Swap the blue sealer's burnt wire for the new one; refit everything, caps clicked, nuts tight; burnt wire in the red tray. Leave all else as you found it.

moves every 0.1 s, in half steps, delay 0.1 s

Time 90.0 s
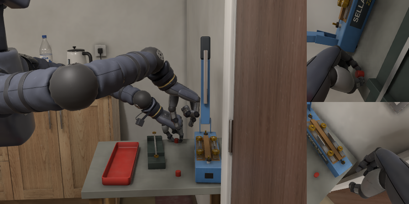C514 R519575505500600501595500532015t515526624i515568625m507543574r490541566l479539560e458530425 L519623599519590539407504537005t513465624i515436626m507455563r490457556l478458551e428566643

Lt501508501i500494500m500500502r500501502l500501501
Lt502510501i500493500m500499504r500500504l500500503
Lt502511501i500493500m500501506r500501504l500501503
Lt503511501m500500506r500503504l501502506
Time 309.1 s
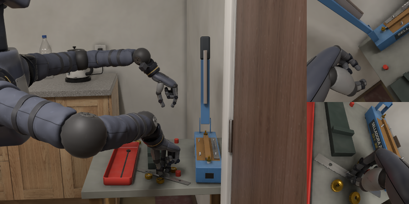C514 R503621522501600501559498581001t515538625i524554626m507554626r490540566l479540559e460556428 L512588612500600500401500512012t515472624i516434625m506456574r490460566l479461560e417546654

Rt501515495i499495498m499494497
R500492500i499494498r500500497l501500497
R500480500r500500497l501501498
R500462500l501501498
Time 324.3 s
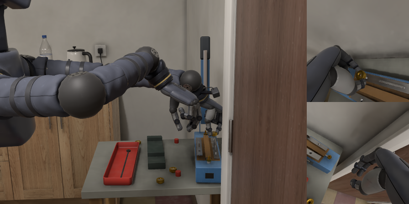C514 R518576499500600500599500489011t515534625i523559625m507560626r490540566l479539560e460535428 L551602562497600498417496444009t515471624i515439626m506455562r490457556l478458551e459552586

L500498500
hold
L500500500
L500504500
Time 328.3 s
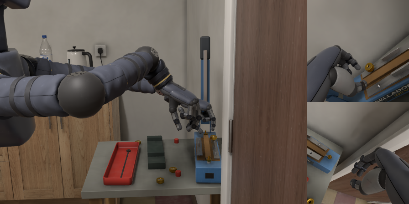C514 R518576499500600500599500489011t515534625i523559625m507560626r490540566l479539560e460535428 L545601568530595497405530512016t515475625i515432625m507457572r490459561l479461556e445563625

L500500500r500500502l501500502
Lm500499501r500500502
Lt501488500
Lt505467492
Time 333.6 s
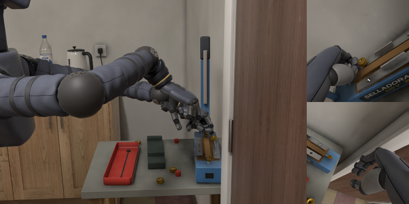C514 R518576499500600500599500489011t515534625i523559625m507560626r490540566l479539560e460535428 L543608566531595497405531510000t527425600i514430625m506456574r490459565l479461560e445567624

L517500477
L508498473
L498498471
L489498471
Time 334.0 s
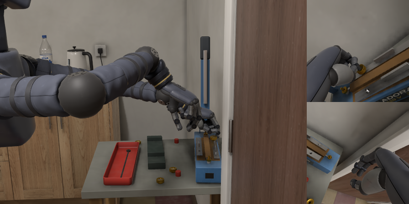C514 R518576499500600500599500489011t515534625i523559625m507560626r490540566l479539560e460535428 L548608563531595497405531510000t526425599i514427626m506456574r490459565l479461560e448566619

L478500477
L471500487e494498513
L472500503
L477498511
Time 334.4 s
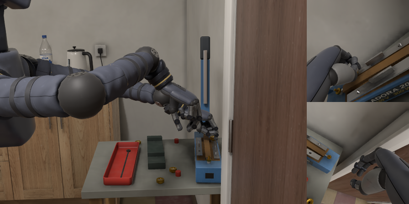C514 R518576499500600500599500489011t515534625i523559625m507560626r490540566l479539560e460535427 L544608558531595497405531510000t527424599i514426626m506456574r490459565l479461560e448567618

L485500513
hold
hold
hold
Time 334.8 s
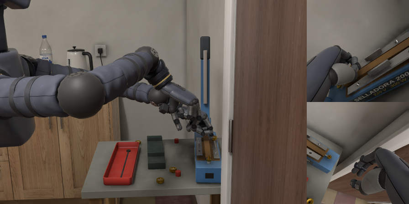C514 R518576499500600500599500489011t515534625i523559625m507560626r490540566l479539560e460535427 L541607559531595497406531511000t527424599i514427626m506456574r490459565l479461560e446567621

L499500517
L498500528
L504502535
L512502532
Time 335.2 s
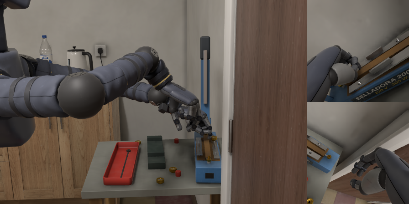C514 R518576498500600500599500489011t515534625i523559625m507560626r490540566l479539560e460535428 L540607560531595497406531511000t527425599i515429625m506456574r490459565l479461560e445567623

L521502525
L528500515
L520498505
hold
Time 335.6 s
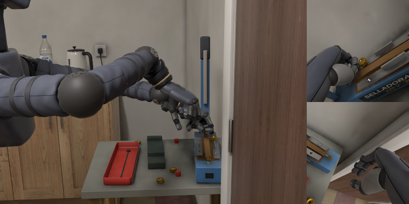C514 R518576499500600500599500489011t515534625i523559625m507560626r490540566l479539560e460535428 L544608566531595497405531510000t527425599i514429625m506456574r490459565l479461560e445566624

hold
hold
L510500493
L520502485
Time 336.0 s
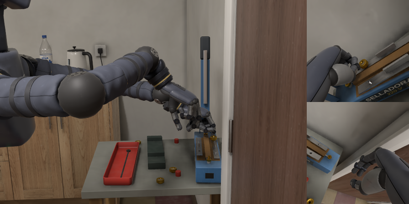C514 R518576499500600500599500489011t515534625i523559625m507560626r490540566l479539560e460535428 L544607566531595497405531510000t527424599i514428626m506456574r490459565l479461560e445566623

L517500477
L507498470
L496498470
L488498473
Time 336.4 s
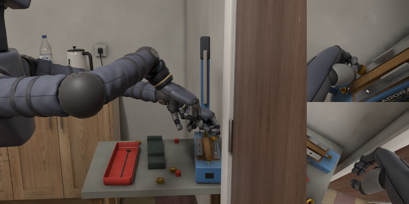C514 R519576499500600500599500489011t515534625i523559625m507560626r490540566l479539560e460535428 L548608563531595497405531510000t527424599i514427626m506456574r490459565l479461560e448566619

L479498479
L473500487
L471500502e491498520
L474500514
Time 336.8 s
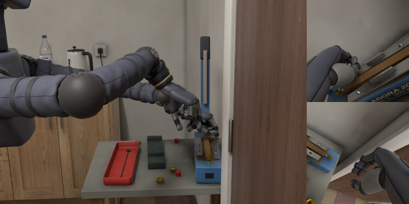C514 R519576499500600500599500489011t515534625i523559625m507560626r490540566l479539560e460535427 L545607558531595497405531510000t527424598i514426626m506456574r490459565l479461560e448567618

L483500523
L493502530
L501502536
L511502534
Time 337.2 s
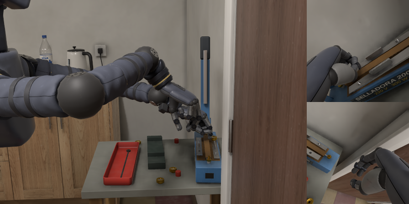C514 R518576498500600500599500489011t515534625i523559625m507560626r490540566l479539560e460535427 L540607560531595496406531511000t527424599i515429625m506456574r490459565l479461560e445567623

L521504525
L528504515
L529502498
L526500486
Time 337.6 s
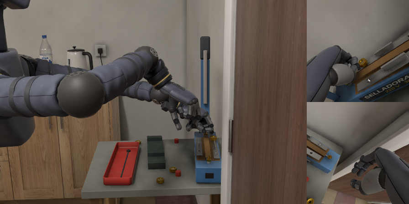C514 R518575499500600500599500489011t515534625i523559625m507560626r490540566l479539560e460535428 L544607566531595497405531510000t527425599i514430625m506456574r490459565l479461560e445566624

L517500477
L505498474
L496498470
L489498471
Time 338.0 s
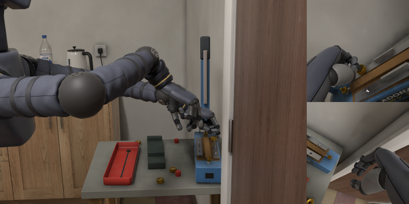C514 R519576499500600500599500489011t515534625i523559625m507560626r490540566l479539560e460535428 L548608563531595497405531510000t527424598i514427626m506456574r490459565l479461560e448566619

L480498477
L473498487e494498513
L471500502
L474500514
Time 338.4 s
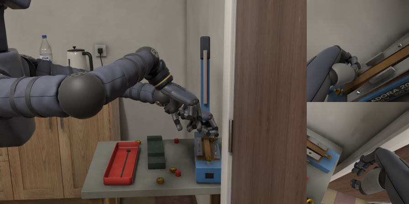C514 R518576499500600500599500489011t515534625i523559625m507560626r490540566l479539560e460535427 L544607558531595497405531510000t527423598i514427626m506456574r490459565l479461560e448567618

L485502524
L493502530
L502502534
L512502532
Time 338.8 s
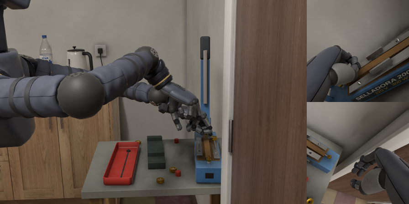C514 R518575498500600500599500489011t515534625i523559625m507560626r490540566l479539560e460535427 L540607561531595497406531511000t527424599i515429625m506456574r490459565l479461560e445567623

L522502523
L529502513
L529502498
L525500485
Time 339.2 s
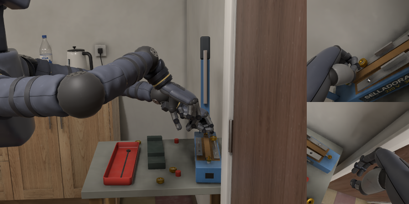C514 R518575499500600500599500489011t515534625i523559625m507560626r490540566l479539560e460535428 L544607566531595497405531510000t527424599i514430625m506456574r490459565l479461560e445566624

L517498477
L508498473
L496498470
L489498471
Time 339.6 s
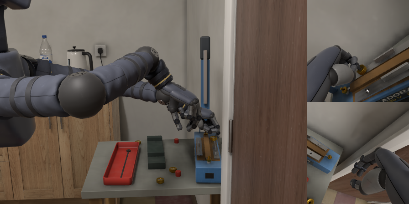C514 R518576499500600500599500489011t515534625i523559625m507560626r490540566l479539560e460535428 L548608563531595497405531510000t527424598i514427626m506456574r490459565l479461560e448566619

L480498477e499498502
L471498487e495498511
L472498503
L475500515
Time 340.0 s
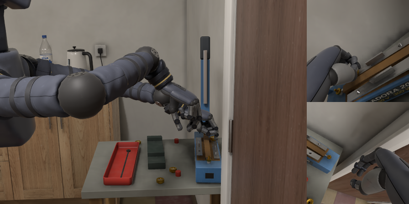C514 R519576499500600500599500489011t515534625i523559625m507560626r490540566l479539560e460535427 L544607558531595497405531510000t527423598i514426626m506456574r490459565l479461560e448566618

L483502523
L493502530
L502502534
L512502532
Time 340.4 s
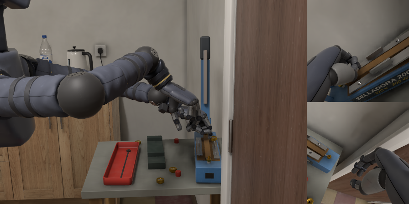C514 R518576498500600500599500489011t515534625i523559625m507560626r490540566l479539560e460535427 L540607561531595497406531511000t527424598i514429625m506456574r490459565l479461560e445567623

L522502523
L526502514
L518502504
hold
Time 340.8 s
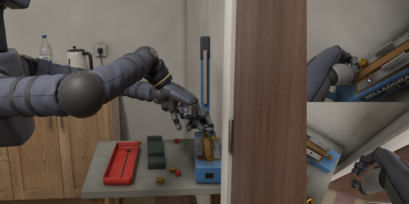C514 R518576499500600500599500489011t515534625i523559625m507560626r490540566l479539560e460535428 L544607566531595497405531510000t527424598i514429626m506456574r490459565l479461560e445566624

hold
hold
hold
hold
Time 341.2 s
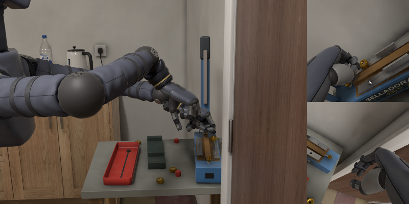C514 R518575499500600500599500489011t515534625i523559625m507560626r490540566l479539560e460535428 L544607566531595497405531510000t527424598i514428626m506456574r490459565l479461560e445566623

L501500498
L499500497
hold
hold
L510500492
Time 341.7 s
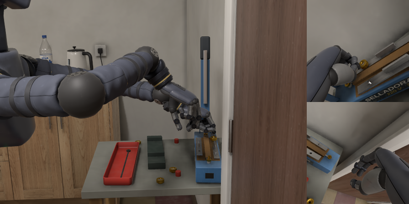C514 R518576499500600500599500489011t515534625i523559625m507560626r490540566l479539560e460535428 L544608566531595497405531510000t527424598i514428626m506456574r490459565l479461560e445566623

L518500484
L517500477
L509500471
L499498469
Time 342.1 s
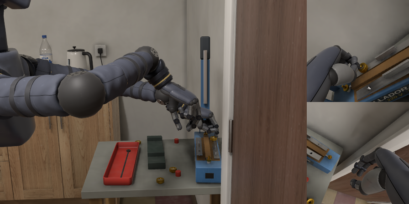C514 R518576499500600500599500489011t515534625i523559625m507560626r490540566l479539560e460535428 L547608564531595497405531509000t527424598i514428626m506456574r490459565l479461560e447566620

L491498472e503496493
L481498478
L476498489
L475500502
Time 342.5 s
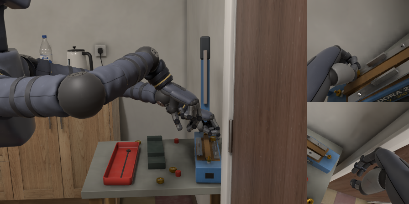C514 R518576499500600500599500489011t515534625i523559625m507560626r490540566l479539560e460535427 L547608559531595497405531510000t527423598i514426626m506456574r490459565l479461560e448566617

L476500509
L483502518
L488502525
L498500532
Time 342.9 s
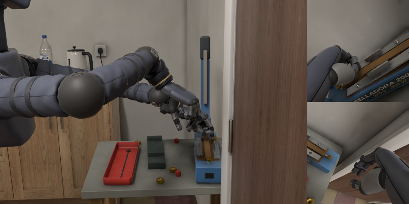C514 R518576499500600500599500489011t515534625i523559625m507560626r490540566l479539560e460535427 L541608559531595497406531511000t527423598i514428626m506456574r490459565l479461560e446567621

L508500535
L517502530
L525504523
L529504509
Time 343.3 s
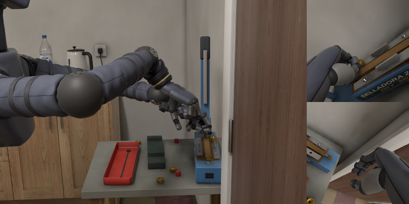C514 R518575499500600500599500489011t515534625i523559625m507560626r490540566l479539560e460535428 L541607564531595497406531510000t527424599i515433625m506456574r490459565l479461560e444567624

L531504499
L529506489
L527506479
R506504496 L528504478
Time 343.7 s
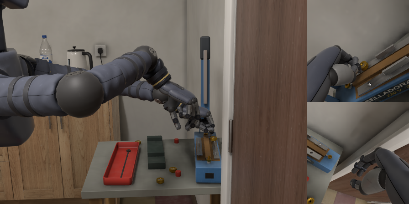C514 R517575499500600500599500489011t515534625i523559625m507560626r490540566l479539560e460535428 L545607565531595497405531510000t528426599i516443622m506456574r490459565l479461560e446566621

L530498479e515488478
L525488479
L515476483
R504502495 L492470498498504499500
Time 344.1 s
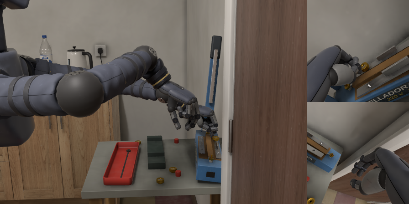C514 R518575499500600500599500489011t515534625i523559625m507560626r490540566l479539560e460535427 L548606565530595498405530509000t528426599i516443622m506456574r490459565l479461560e448565619

L472470513
R497498501 L475484526
L489494515
R502502505 L499502506
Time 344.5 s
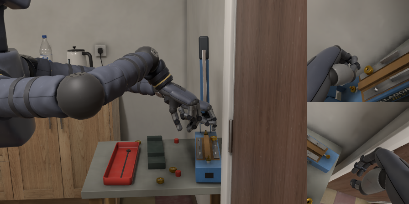C514 R518575498500600500599500489011t515534625i523559625m507560626r490540566l479539560e460535427 L545601566531595497406531511000t528423598i514431625m506456574r490459565l479461560e446563624

R504502502 L502502501
hold
R498498499
hold
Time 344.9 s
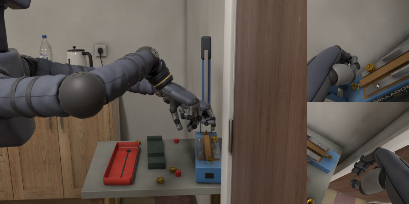C514 R519576499500600500599500489011t515534625i523559625m507560626r490540566l479539560e460535428 L545601567530595497405531511000t528423598i514431625m506456574r490459565l479461560e445563625

R499500497 L500498500
hold
hold
hold
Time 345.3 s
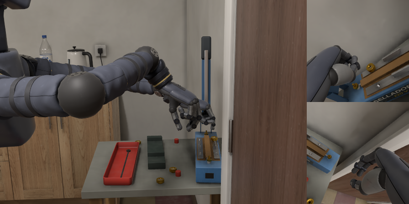C514 R518576499500600500599500489011t515534625i523559625m507560626r490540566l479539560e460535427 L545601568531595497405531510000t528423598i514431625m506456574r490459565l479461560e445563625

hold
L507498494498478510500t494516513r500501501
L517498486494454522500t488549526
L526496477493442530500t489544524i500499500e549476404
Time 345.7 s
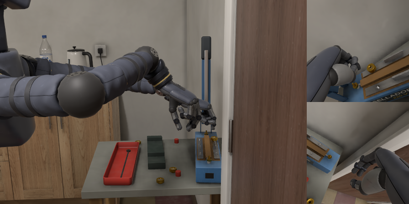C514 R518575499500600500599500489011t515534625i523559625m507560626r490540566l479539560e460535427 L546601567526597498403526499000t527427602i515432625m506456574r490459565l479461560e447562622

L529496476493434534500t492538515i500499500e553464375
R500500500 L525494479495438531500t497518504e541464369
L519496482495450524500t498509502e527464376
L511498490496464518500e514468398
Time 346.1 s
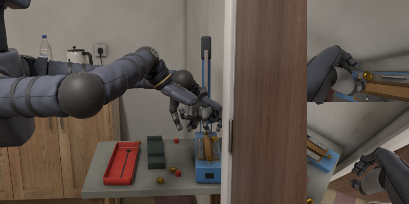C514 R519576499500600500599500489011t515534625i523559625m507560626r490540566l479539560e460535428 L551600562503600499411502455014t516473624i515431625m506456574r490460566l479461560e457556598

Le506480450
hold
L501500503
L501506503
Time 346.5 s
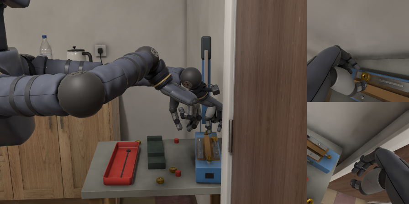C514 R518576499500600500599500489011t515534625i523559625m507560626r490540566l479539560e460534428 L551600561497600498416496445016t515475625i515431625m506456574r490460566l479461560e459552585

L500516500
L500524500500498500500
L500524500
L500518500
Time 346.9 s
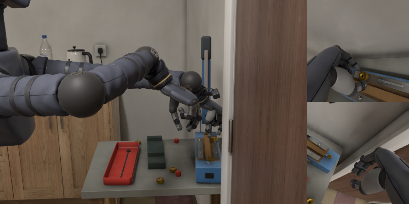C514 R518576499500600500599500489011t515534625i523559625m507560626r490540566l479539560e460535428 L551604561497600498417496445016t515475625i515431625m506456574r490460566l479461560e459553584

L500510500
L500504500
hold
hold
L498502499t500495500i500503500
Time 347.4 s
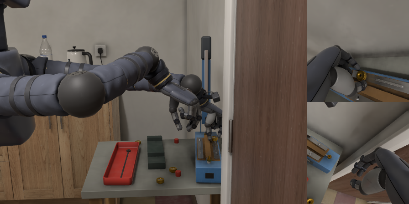C514 R518576499500600500599500489011t515534625i523559625m507560626r490540566l479539560e460535427 L552606561497600498417496445016t515475625i515431625m506456574r490460566l479461560e458554583

Lt500493500i500504500
L497502501i500504500
L499502502500506500500t500495500i500504500
L499502502500540500500t500498500i500501500e500502553
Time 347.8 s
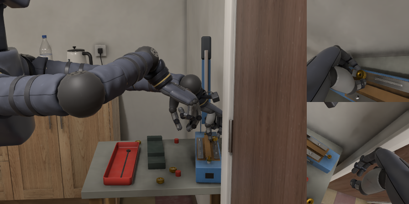C514 R518575499500600500599500489011t515534625i523559625m507560626r490540566l479539560e460535427 L551606561497600498416497445010t515471625i515434626m506456574r490460566l479461560e458555584

L499504502500574500500t501484495i502515495m500500499r500500499l500499499
L498504504500588500500t503471488i505529488m500500497r500500497l500500497
L500504504500590500500t503462480i508537480
L502502501500586500500t501464481m500500497r500500497l501500497e492504527
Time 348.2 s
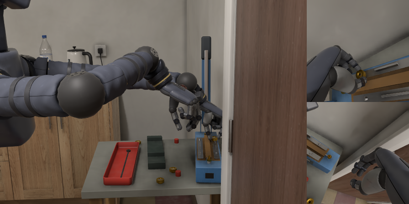C514 R518575499500600500599500489011t515534625i523559625m507560626r490540566l479539560e460535427 L551606561496600500400496496005t520467624i517436625m507456572r490460564l479461558e457556597

L501502498500582500500t498465482i506537480m500500497r500500497l501499497
L501502498498558499500t495466483m500500497
L502502496498526499500t493467483i507537481m500500497r500500497l500500498
Lt492467483m500500497r500500497l500500498
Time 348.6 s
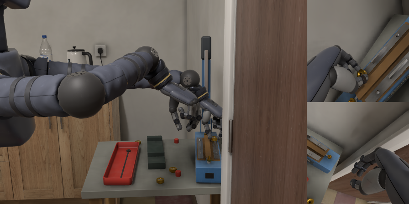C514 R518576499500600500599500489011t515534625i523559625m507560626r490540566l479539560e460535428 L551606562497600502410496543003t524465623i515436625m507456569r491460561l479460555e457557599

hold
Lt493469484i507536481m500500498l500500498
L499508497500502500500t496487495i503516494l500500499
L498510499t502502500i499495501m500500501r500500501l500500501
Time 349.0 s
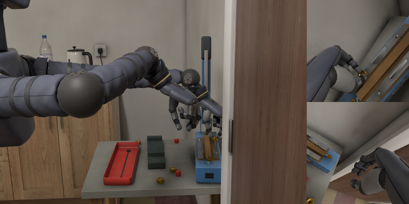C514 R518575499500600500599500489011t515534625i523559625m507560626r490540566l479539560e460535428 L551605561497600501410497544000t522463623i516441624m507456566r491460558l479460553e457557598

Lt502504500i499493501
Lt502505500i499492501
Lt502507501i499491501m500500501
Lt498512502i499487502m500500502r500500502l500500502
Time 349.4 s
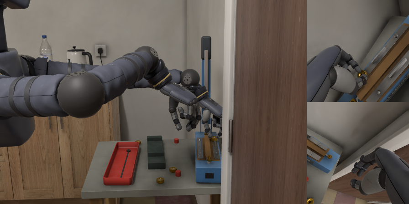C514 R518575499500600500599500489011t515534625i523559625m507560626r490540566l479539560e460535428 L551605562498600501410497544001t523464622i516440623m507456567r491460559l479460554e457557599

Lt495510502i499484503l501501502
Lt493507501i499485502m500500502l501502503
Lt494503500i500498500m499500505r500500502l501501503
Lt494502500i500505499l500500502
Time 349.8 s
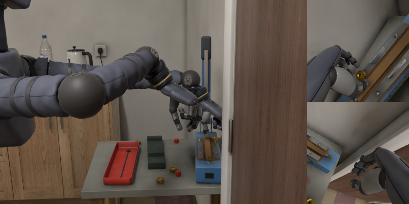C514 R518576499500600500599500489011t515534625i523559625m507560626r490540566l479539560e460535428 L551606561497600501411497545020t519475624i515423626m507456569r491460561l479462556e457557598

L499488502t495502501r499500502
L497466501t496502501i500504500m500500502r499500502l500500501e504474511
L481458507500498500500t499500500l500500501e491480542
L452470518501496498500t501499500r500500502l500500501e477498582
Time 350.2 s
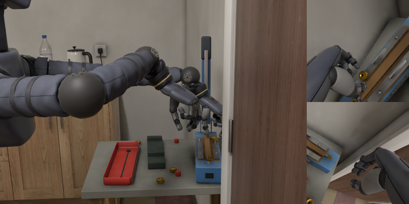C514 R519576499500600500599500489011t515534625i523559625m507560626r490540566l479539560e460535428 L551601561497600502411497545020t513478625i515428625m506457574r490460564l479462558e457555600

L431486530501494498500r500500502l500499501
L414500537498492499500
L403510539498490499500
L398512539498490499500
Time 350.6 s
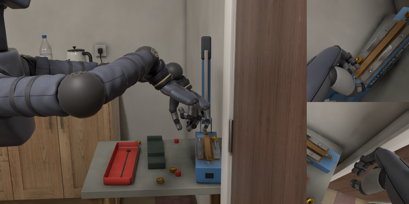C514 R518575499500600500599500489011t515534625i523559625m507560626r490540566l479539560e460535428 L537599567498600502409498540019t515477625i515429625m506457574r490460566l479461559e449556620

L396512538498490499500e433506588
L398510539500490500500
L400512540500490500500
L401514542498488499500
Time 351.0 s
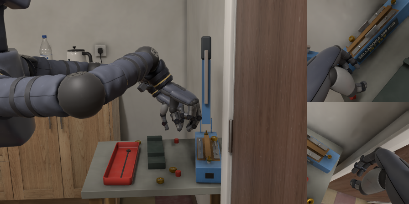C514 R518576499500600500599500489011t515534625i523559625m507560626r490540566l479539560e460535428 L512602577500600501405500532018t515477625i515429625m506457574r490460566l479461559e434558640

L403516548498488499500
L408520556498486499500
L414524562498482499500
L419526560499482497500
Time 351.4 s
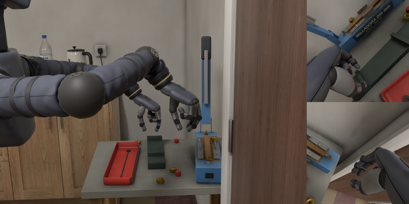C514 R518576499500600500599500489011t515534625i523559625m507560626r490540566l479539560e460535428 L491606588502600500402502522018t515477625i515429625m506457574r490460566l479461559e416559654

L430528551501484498500
L455534534500490500500
L482534516500496500500
L496522505
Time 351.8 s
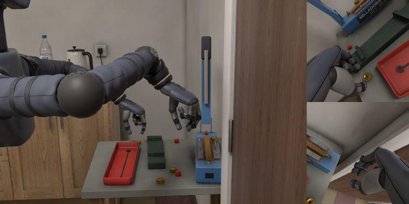C514 R518575499500600500599500489011t515534625i523559625m507560626r490540566l479539560e460535428 L479612597504600500401504512018t515477625i515429625m506457574r490460566l479461559e399558661

L500508500
Le501492503
hold
hold
